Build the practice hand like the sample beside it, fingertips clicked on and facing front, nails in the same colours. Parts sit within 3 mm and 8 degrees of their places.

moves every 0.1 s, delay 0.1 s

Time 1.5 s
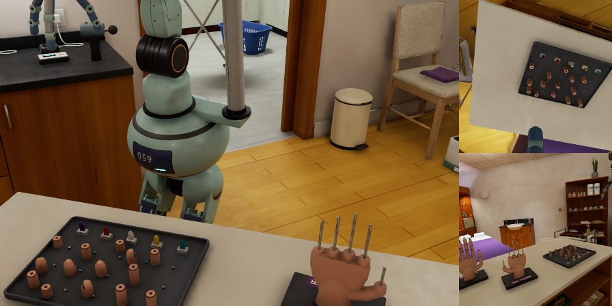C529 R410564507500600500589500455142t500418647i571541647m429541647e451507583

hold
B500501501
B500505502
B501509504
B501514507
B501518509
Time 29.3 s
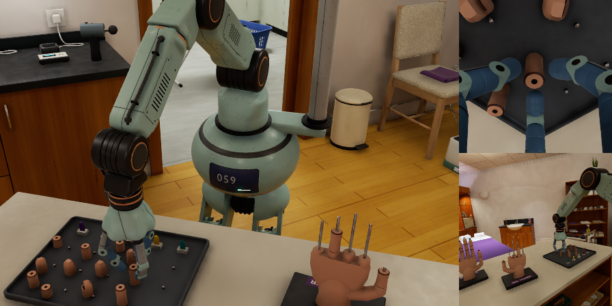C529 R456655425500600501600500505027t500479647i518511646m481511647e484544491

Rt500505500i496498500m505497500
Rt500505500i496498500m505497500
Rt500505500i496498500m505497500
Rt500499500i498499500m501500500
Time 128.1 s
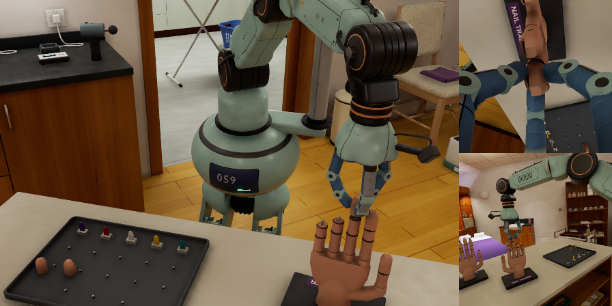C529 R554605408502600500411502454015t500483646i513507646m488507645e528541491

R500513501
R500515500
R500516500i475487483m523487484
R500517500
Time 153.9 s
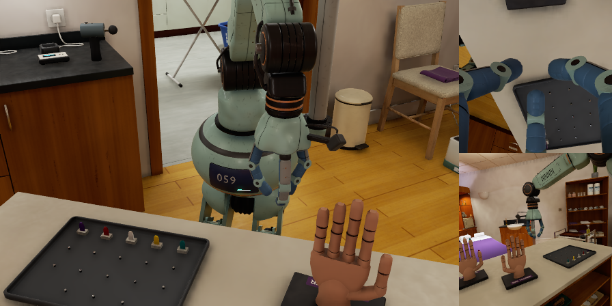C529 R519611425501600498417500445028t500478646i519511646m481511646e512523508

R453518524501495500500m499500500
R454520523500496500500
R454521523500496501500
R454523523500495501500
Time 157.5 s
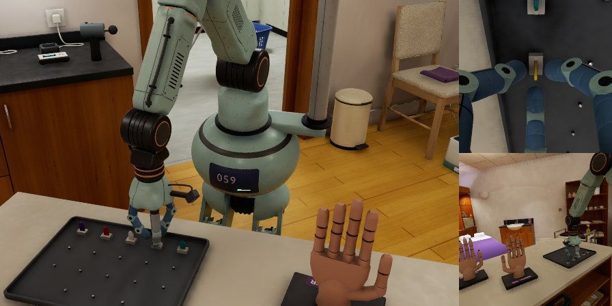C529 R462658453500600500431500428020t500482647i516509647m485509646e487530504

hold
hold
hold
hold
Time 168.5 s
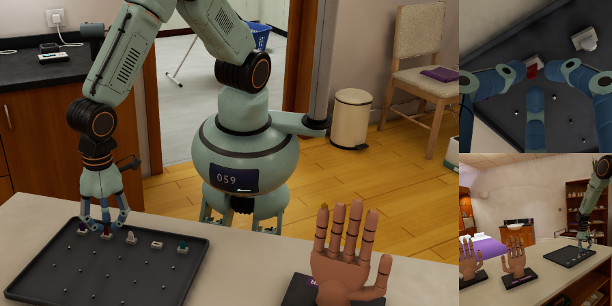C529 R435657460500600500528500404019t500482647i515509647m485508646e475534507

R500505500
hold
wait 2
Rt500505500i496497500m504498500
hold
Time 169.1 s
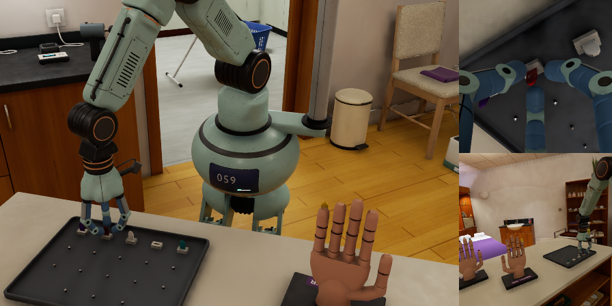C529 R435658460500600500528500404019t500482647i515509647m485508646e474534506

Rt500505500i496497500
Rt500505500i495497500m504498500
Rt500505500i495498500m504498500
Rt500505500i495498500m504498500
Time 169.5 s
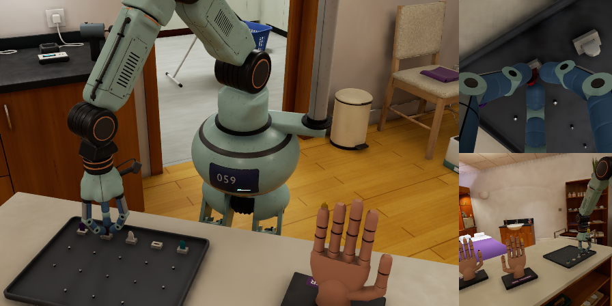C529 R435658460500600500528500404006t500490647i510505647m490506646e474534506

Rt500505500i495497500m504498500
Rt500501499i498499499m501499499
Rt500503498i496497497m504497497
hold
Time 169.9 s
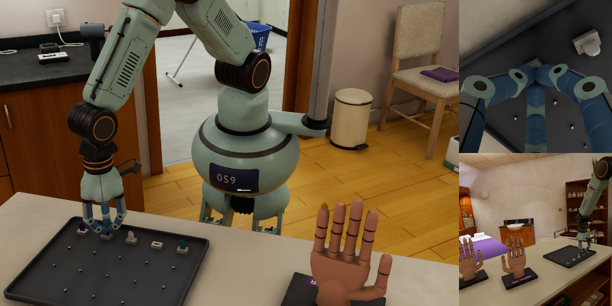C529 R435658460500600500528500404002t500492647i507504647m492505647e474534506

R500496500t500505498i495497498m505496498
R500490500i496498498
R502480499
R506470497
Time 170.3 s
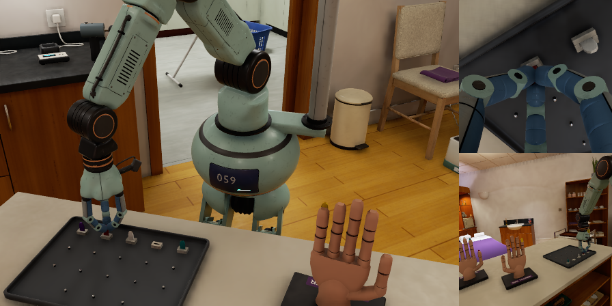C529 R435655460500600500528500404000t500492647i506503647m492505647e476532508

R514463494
R525460490500501499500
R533459486
R537460483500501500500
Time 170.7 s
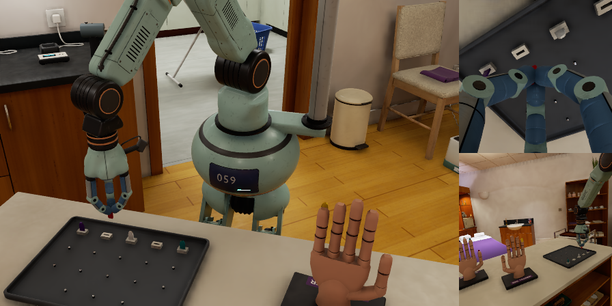C529 R443639456501600500527500404000t500492647i506503646m492505647e485524514

R538464483500502500500
R539465483500502499500i497499499m505496497
R540466482
R540467482500501499500
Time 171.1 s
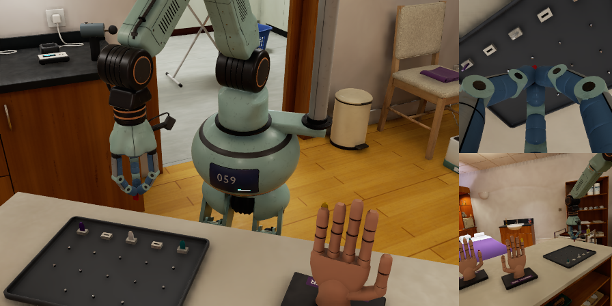C529 R462621448500600500525500403000t500492647i506504647m492505647e494519518

R542468481500502499500
R542470481
R543471481500501500500
R544472481500502500500
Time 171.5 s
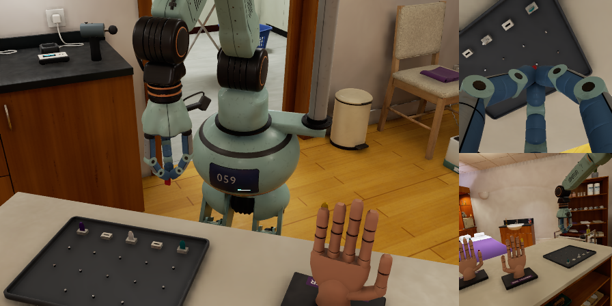C529 R481607440500600500523500403000t500492647i506504647m492505647e501517520

R544473481
R545474480500501499500
R545475480500501499500
R546477480499502499500
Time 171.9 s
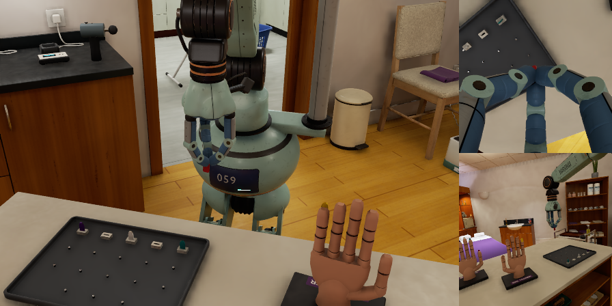C529 R498597433500600500520500402000t500492647i506504647m492505647e506518517

R547478479
R548480479500501499500
R548482479500501499500
R549485479500502500500
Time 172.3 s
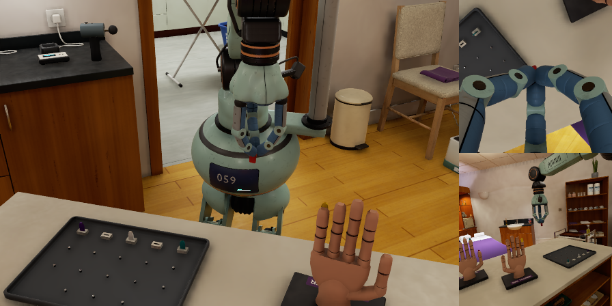C529 R519588425500600500518500402000t500492647i506504647m492505647e513522510

R550488478
R551492478500501499500
R551497478500502499500
R550503478
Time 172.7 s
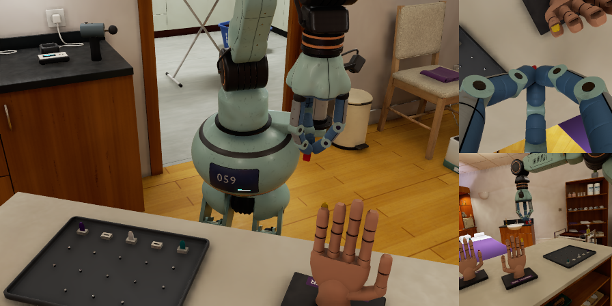C529 R543583415500600500515500401000t500492647i506504647m492505647e523532498

R549512478499501500500
R546523479499501500500
R539533483500502499500
R530542487500502499500
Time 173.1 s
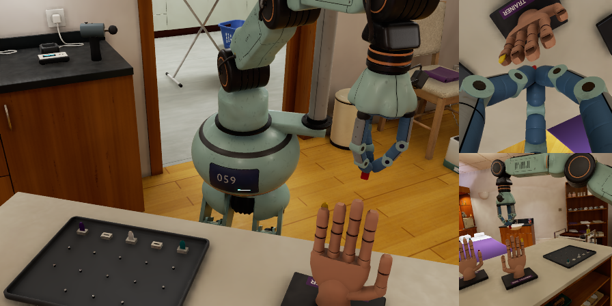C529 R561590407500600500514500401000t500492647i506504647m492505647e535549486

R521547491
R513549494499501500500
R506540497
R502528499
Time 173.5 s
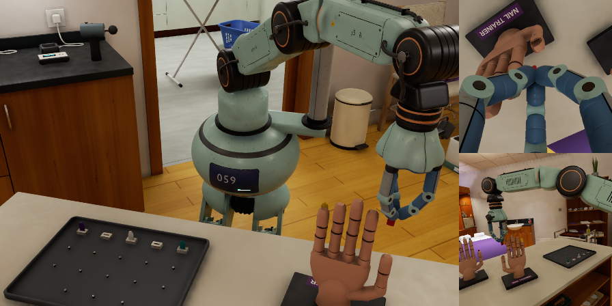C529 R569610403500600500512500401000t500492647i506504647m492505647e538554484

R500515500
R500506500
hold
hold
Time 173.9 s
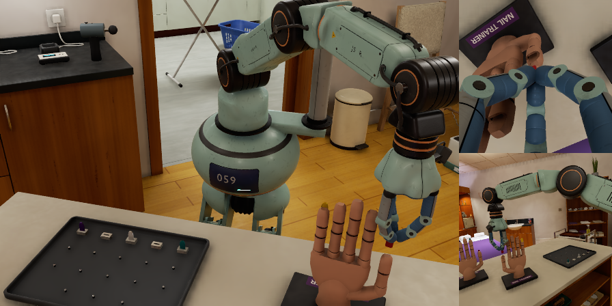C529 R570615403500600499512499401000t500492647i506504647m492505647e538553484

hold
R501504503495498501500
R502508507491496502500
R502509507493497501500
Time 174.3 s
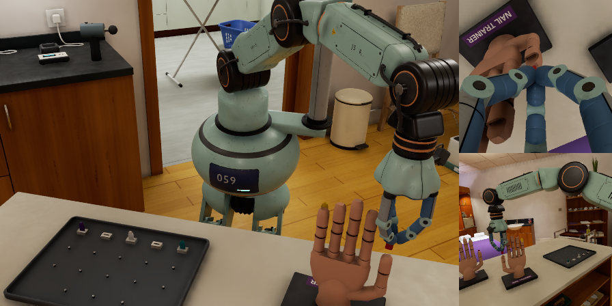C529 R570618405499600491515491402000t500492647i506504647m492505647e537547488

R501509503496499501500
R500508498
R499505497499500501500
R499504498
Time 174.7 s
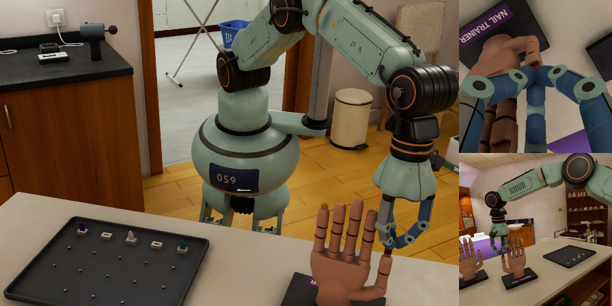C529 R570621404498599489515489402000t500492647i506504647m492505647e537545490

R500503499
R500504499502500499500
R499504498504500498500
R498504497506500497500
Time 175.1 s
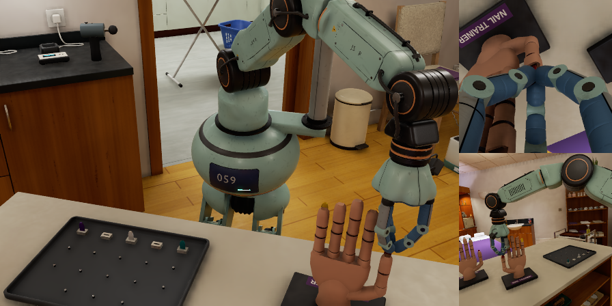C529 R570622404499600491515491402000t500492647i506504647m492505647e537548488

R499504498507500497500
R499503499
R500501500501500499500
hold
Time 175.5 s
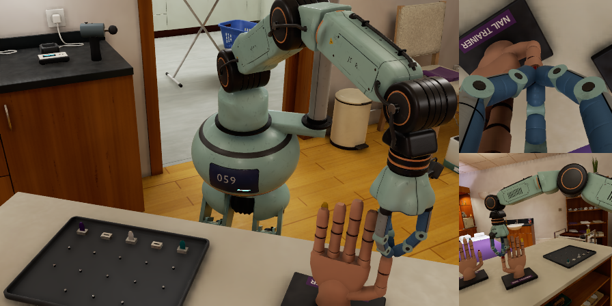C529 R570623403502600497515497401000t500492647i506504647m492505647e537552485

R500500500
Ri498498499
R500500500t500502499i499499499m502498499
R500499500t500499500i501500500m499500500
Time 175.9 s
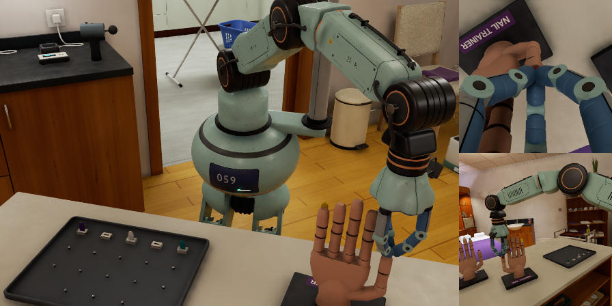C529 R570623403502600497515497401000t500492647i506504647m492505647e537552485

R500498500t500497500i502502500m498501500
Rt500496500i504503500m496502500
R500494500t500490500i509505500m491505500
R500488500t500492500i508504500m494503500
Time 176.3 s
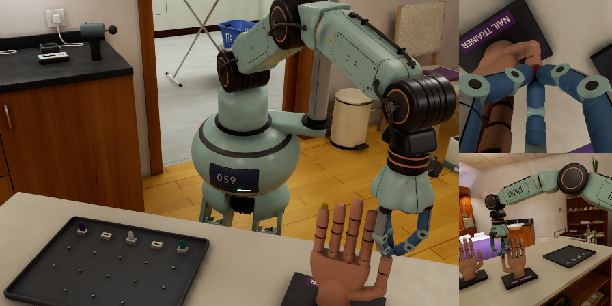C529 R570621403502600497515497401014t500485647i512507647m487508647e537551485

R500475500500499500500
R500461500500498500500t500499500i502501500
R495453502500491500500
R488452506500482501500
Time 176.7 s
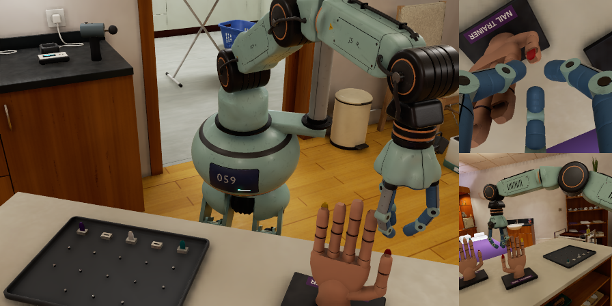C529 R569607404502600497521497402020t500482647i515509647m485509647e536550486

R477458511500477501500
R466469517500475501500
R457484522501474501500
R453496524501473501500
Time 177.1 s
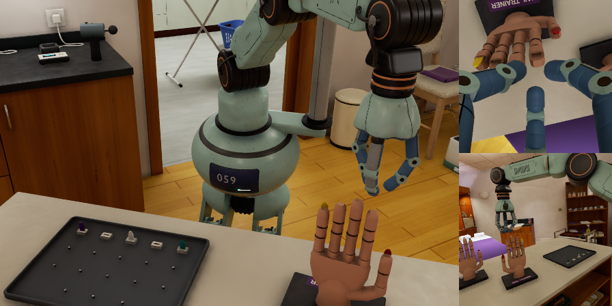C529 R555593410502600498555497417020t500482647i515509647m485509647e528537494

R452506524500473501500
R453513524500473501500
R454518524500473501500
R455521523500473501500
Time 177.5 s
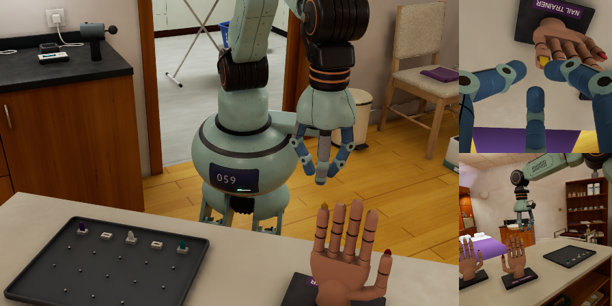C529 R532599422502600498586497450020t500482647i515509647m485509647e517525506

R456523523500473502500
R457526522500473502500
R458528522501473501500
R459529521501473501500
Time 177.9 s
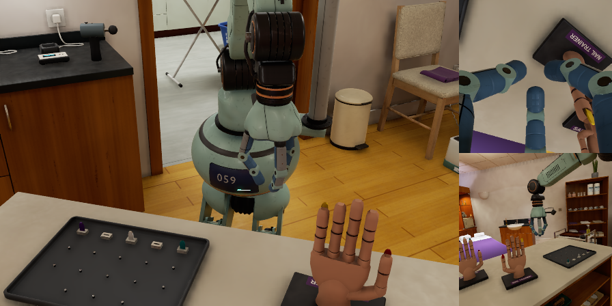C529 R516610430501600499598499483020t500482647i515509647m485509647e510520513

R460530520500473501500
R461532520500473501500
R462534520500473501500
R463535519500473501500
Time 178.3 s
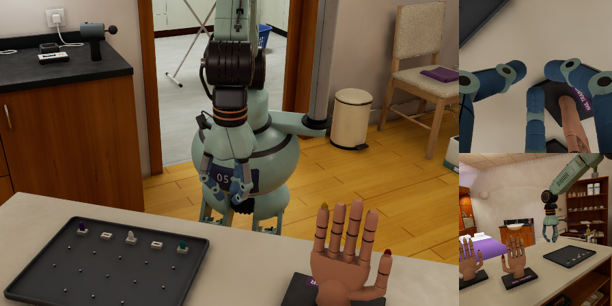C529 R499624439501600500597499523020t500482647i515509647m485509647e505520515

R464536519500473501500
R466538518500473501500
R470539516500474501500
R474539514500476501500
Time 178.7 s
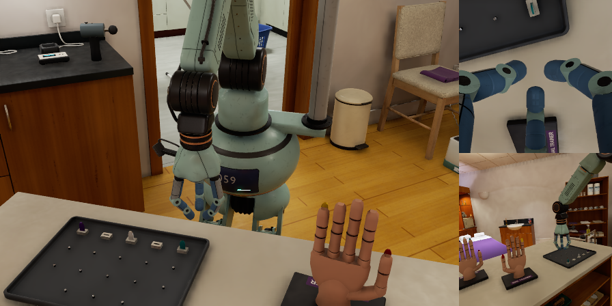C529 R483642447501600500578499562020t500482647i515509647m485509647e499522511

R482533509500482501500
R491523505500490501500
R497511502
R499504500
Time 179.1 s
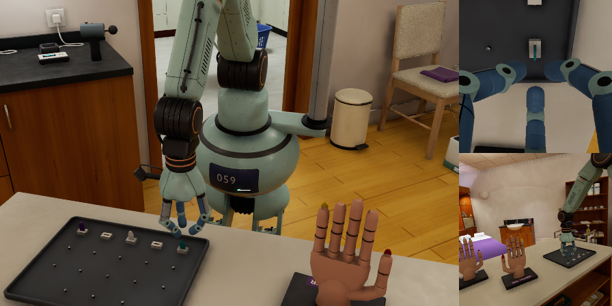C529 R479651449500600500569500572020t500482647i515509647m485509647e496526506

hold
hold
R501505500
R501510500501500500500
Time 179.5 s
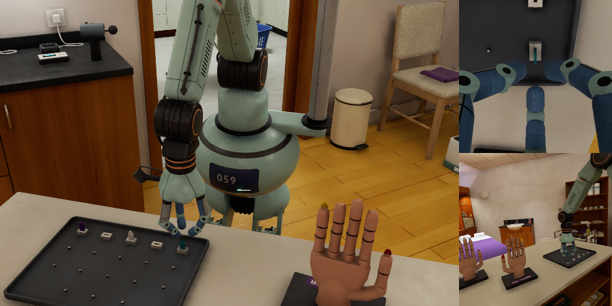C529 R479652449500600500569500572020t500482647i515509647m485509647e496526506

R500513500
R500513499
R500511500
R500509500
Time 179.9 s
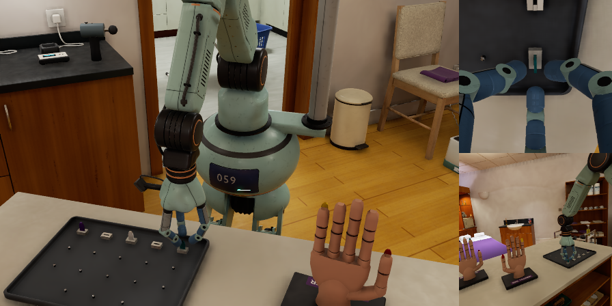C529 R479658449500600501569499572020t500482647i515509647m485509647e495529502

R500505500
hold
hold
Rt500506500i495497500m505497500
hold
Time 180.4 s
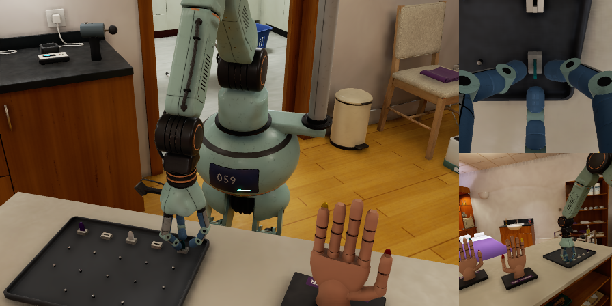C529 R479658449500600501569499572015t500485647i514508647m486508647e495530502

Rt500506500i495497500m505497500
Rt500506500i495497500m505497500
Rt500506500i495497500m505497500
Rt500506500i495497500m505497500
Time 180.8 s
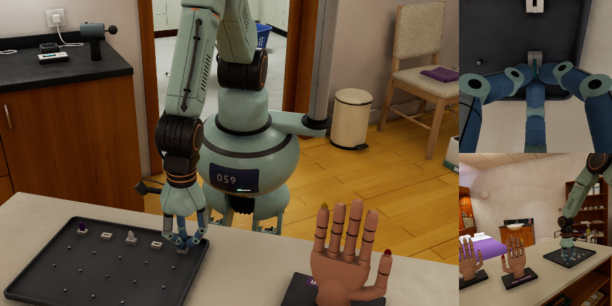C529 R479658449500600501569499572004t500491647i509505647m491505647e495530502

R500499500t500502499i498499499
R500494500t500504497i495496496m504497497
R501486499
R503472498t500506498i493495497m505497497
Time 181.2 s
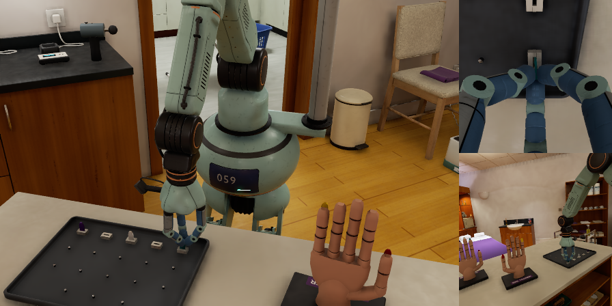C529 R479655448500600501569499572000t500492647i507505647m494503646e495528503

R506461497500501500500i494496497m503499498
R510454494500502500500
R515452492500502500500
R520453489500502500500i495494497m503498499
